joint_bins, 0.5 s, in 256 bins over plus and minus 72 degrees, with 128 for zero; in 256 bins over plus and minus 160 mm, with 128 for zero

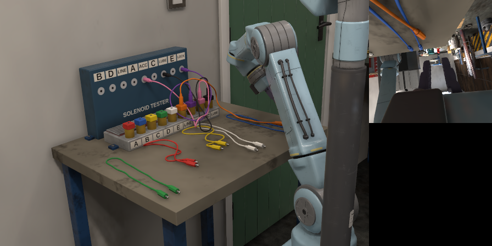R joints 18 28 -18 86 -67 128 -87, 386 -280 77, -70 -8 -71, 13 -99 -1, 21. Torso joints 295. Camera -374 836 504, 69 -64 -34, -70 -72 -5

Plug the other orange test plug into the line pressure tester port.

118 128 135 128 126 123 128 75 128
